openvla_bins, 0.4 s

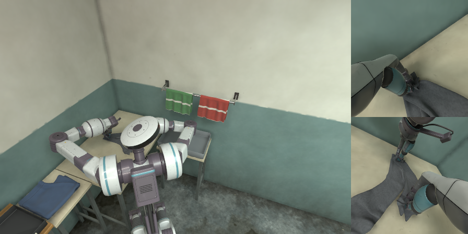R -414 211 1849, -1 81 59, -71 -42 56, 0, tips 21 46 154, 31 63 155, 7 61 153. L -651 181 1880, -1 80 59, 92 23 -30, 0, tips 21 -47 154, 31 -64 155, 7 -61 154. Base. Camera 2093, 1 -80 -59

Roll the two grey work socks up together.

129 125 125 128 129 129 0 128 128 128 128 128 128 128 128 128 128 125 127 128 128 128 0 128 128 128 128 128 128 128 128 128 128 128 128
